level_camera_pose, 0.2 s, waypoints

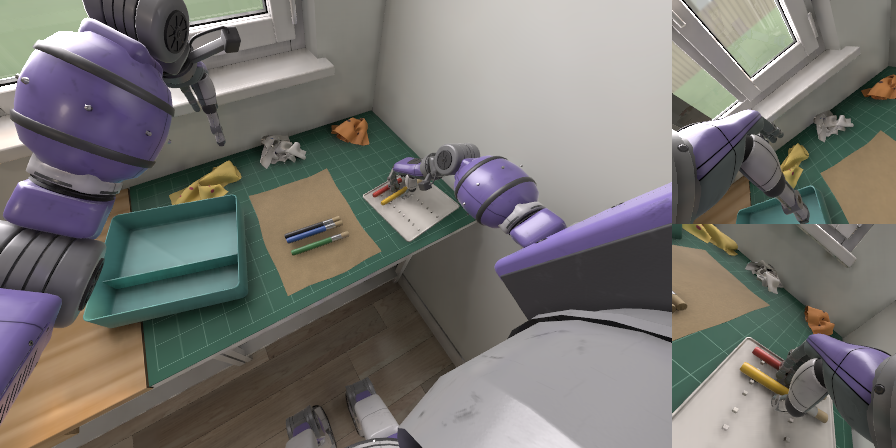R 189 578 504, 0 100 1, -58 -1 82, 23, tips 15 27 124, 24 66 126, 6 65 125, -10 41 66. L -230 295 432, 0 100 0, 40 0 -92, 96, tips 15 12 123, 21 -106 124, 4 -106 125, -13 -107 122. Base. Head -23 56. Camera 601, 0 83 55, 100 0 0
R547645376500600501442499582023t500500500i500500500m500500500r500500500 L443574358500600500540500408096t500500500i500500500m500500500r500500500 B500500500 E500500

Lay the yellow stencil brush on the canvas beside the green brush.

R547645376500600500442500582012t500506500i500492500m500494500r500500499
